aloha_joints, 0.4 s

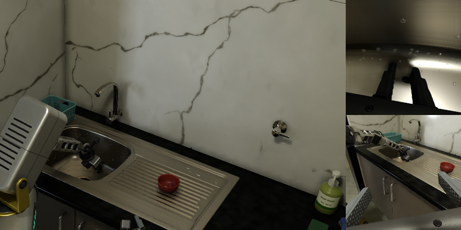R joints 42 29 -8 121 -68 83 -40, 348 -67 1080, -8 97 -22, 96 14 26, 110. L joints 19 78 -51 45 -73 29 -3, 341 764 682, 39 34 -86, 64 -77 -1, 24. Torso joints 314. Camera 223 -1062 2021, 21 85 -48, 98 -19 10
[0.324, 1.366, -0.885, 0.785, -1.276, 0.501, -0.060, 0.22, 0.729, 0.512, -0.145, 2.109, -1.194, 1.444, -0.691, 1.00, 0.314]

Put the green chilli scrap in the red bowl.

[0.357, 1.350, -0.891, 0.771, -1.312, 0.533, -0.044, 0.22, 0.730, 0.511, -0.147, 2.107, -1.195, 1.444, -0.691, 1.00, 0.314]
